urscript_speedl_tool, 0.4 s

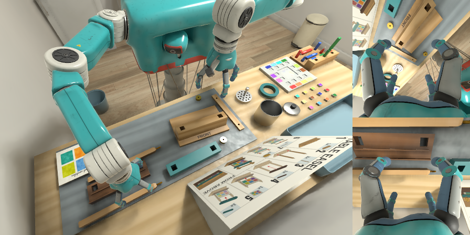R -150 540 115, -1 100 0, 95 1 -31, 104, tips 0 -59 123, 59 0 123, 0 59 123, -59 0 123. L 122 392 401, 0 100 0, -97 0 -25, 104, tips 0 59 123, 58 0 123, 0 -58 123, -59 0 123. Base. Camera 646, -2 83 55, 100 2 0

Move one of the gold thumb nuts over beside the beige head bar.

speedl(in_tool([-0.030, 0.012, 0.074, 0.00, 0.00, 0.00]), a=5) # right
rq_move(94) # right
set_thumb([0.000, 0.019, 0.001]) # right
set_index([-0.033, 0.000, 0.000]) # right
set_middle([0.000, -0.033, 0.000]) # right
set_ring([0.033, 0.000, 0.000]) # right
speedl(in_tool([0.119, -0.036, 0.198, -0.02, 0.02, 0.61]), a=5) # left
rq_move(95) # left
set_thumb([0.000, -0.020, 0.000]) # left
set_index([-0.032, 0.000, 0.000]) # left
set_middle([0.000, 0.032, 0.000]) # left
set_ring([0.032, 0.000, 0.000]) # left
set_base([0.000, 0.000, 0.000])
